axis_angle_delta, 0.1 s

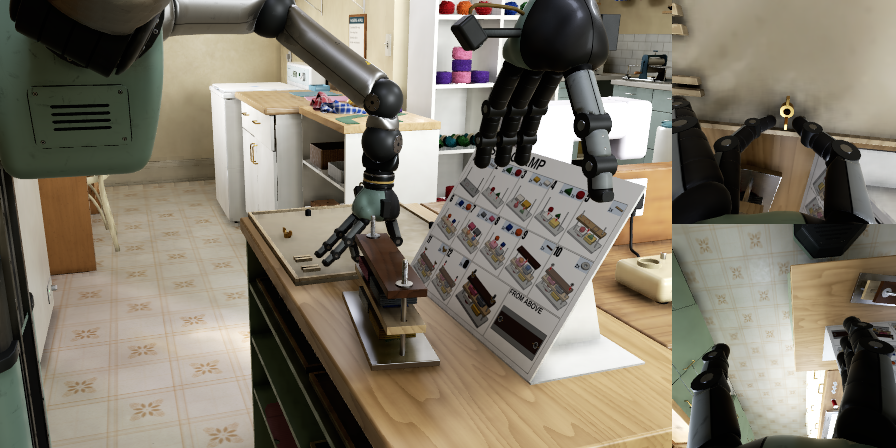R 455 -371 343, 0 0 -100, 0 100 0, 126, tips 0 -75 145, 23 74 147, 0 74 147, -23 74 147. L 527 262 27, -7 0 -100, 100 0 -7, 18, tips 0 19 145, 23 -101 131, 0 -17 147, -23 -99 132. Base. Camera 96 -875 461, 29 91 -28, 95 -30 0

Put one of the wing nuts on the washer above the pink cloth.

right position: 0.0 0.0 0.0; thumb: 0.0 0.0 0.0; index: 0.0 0.0 0.0; middle: 0.0 0.0 0.0; ring: 0.0 0.0 0.0
left position: 0.0 0.0 0.0; gripper: 1.1; thumb: 0.0 -0.5 0.0; index: 0.0 -0.2 -0.1; middle: 0.0 0.5 0.0; ring: 0.0 -0.3 -0.3
base: 0.0 0.0 0.0
